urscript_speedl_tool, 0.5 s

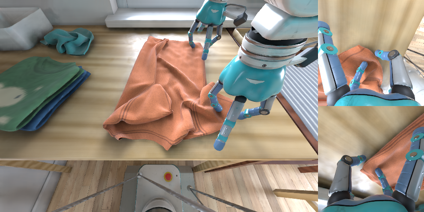R 152 222 419, -6 100 0, -99 -6 12, 34, tips 0 -24 123, 96 0 108, 0 24 123, -94 0 111. L 160 219 134, 14 99 -9, 83 -16 -54, 29, tips 0 21 123, 96 0 109, 0 -22 123, -96 0 109. Base. Head 0 56. Camera 239, 0 83 56, 100 0 0

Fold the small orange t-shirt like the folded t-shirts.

speedl(in_tool([-0.001, 0.001, 0.009, 0.00, 0.00, 0.00]), a=5) # right
rq_move(185) # right
set_thumb([0.000, 0.000, 0.000]) # right
set_index([0.000, 0.000, 0.000]) # right
set_middle([0.000, 0.000, 0.000]) # right
set_ring([0.000, 0.000, 0.000]) # right
speedl(in_tool([0.000, -0.001, 0.007, 0.00, 0.00, 0.00]), a=5) # left
rq_move(194) # left
set_thumb([0.000, 0.000, 0.000]) # left
set_index([0.000, 0.000, 0.000]) # left
set_middle([0.000, 0.000, 0.000]) # left
set_ring([0.000, 0.000, 0.000]) # left
set_base([0.000, 0.000, 0.000])
set_head([0.00, 0.00])
